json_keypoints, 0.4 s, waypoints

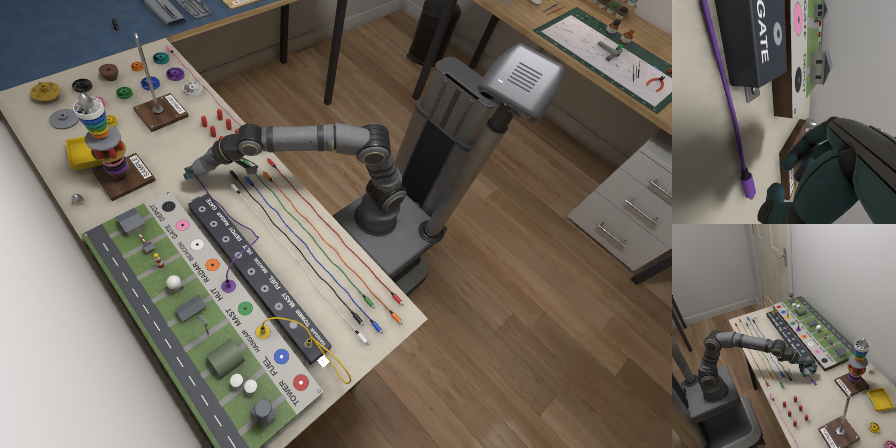R 517 -334 42, 3 -67 -74, 100 5 0, 8, tips 15 25 90, 15 54 92, 5 36 63. Base. Camera 805 411 987, -43 -33 -84, -75 65 13
{"arm": {"points": [513.3, -253.3, 131.0, 503.2, -334.2, 41.8, 531.2, -332.8, 41.9], "thumb": [14.5, 24.7, 90.4], "index": [14.7, 54.2, 91.7], "middle": [5.3, 36.5, 62.5]}, "base": [0.0, 0.0, 0.000]}

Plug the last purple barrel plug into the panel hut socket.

{"arm": {"points": [517.6, -277.0, 91.8, 508.3, -357.9, 2.6, 536.1, -356.3, 2.6], "thumb": [14.5, 25.0, 90.3], "index": [14.7, 53.6, 91.1], "middle": [4.5, 36.5, 62.4]}, "base": [-0.1, 0.0, 0.000]}
